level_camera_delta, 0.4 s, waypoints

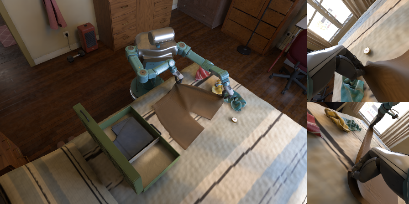R 337 1313 1269, 7 100 1, 81 -5 -58, 0, tips 16 29 124, 20 42 123, 3 44 124. L 720 1253 1055, 3 100 4, -77 0 64, 0, tips 16 -29 124, 21 -45 124, 7 -44 124. Base. Camera 1409, 6 79 61, 100 -7 0

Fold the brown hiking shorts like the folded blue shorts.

R486477486502500499500t502526491i498487493m502494496 L478458476502501498499t503471489i497516491m498506496
